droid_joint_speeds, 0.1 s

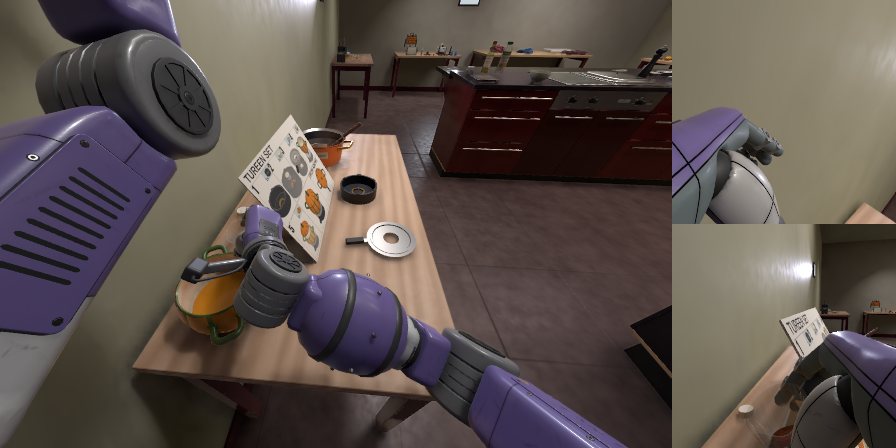R joints 67 0 -68 110 -14 -74 88, 473 220 184, 35 62 -71, 92 -7 39, 43, tips 16 16 124, 21 72 125, 4 75 125, -13 74 121. L joints 124 -1 11 75 -30 -103 44, 632 297 622, 71 -18 -69, -42 -88 -21, 96, tips 15 12 123, 21 -106 124, 4 -106 125, -13 -107 122. Torso joints 418. Base. Head 5 43. Camera 174 7 505, 73 7 -68, 9 -100 0

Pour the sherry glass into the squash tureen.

[0.16, -0.08, -0.53, -0.21, -0.52, -0.16, -0.11, 0.71, 0.000, 0.000, 0.000, 0.000, 0.000, 0.000, 0.000, 0.000, 0.000, 0.000, 0.000, 0.000, -0.02, 0.00, 0.00, 0.01, 0.00, 0.00, 0.00, 0.00, 0.000, 0.000, 0.000, 0.000, 0.000, 0.000, 0.000, 0.000, 0.000, 0.000, 0.000, 0.000, 0.005, 0.000, 0.000, 0.00, 0.00, 0.00]
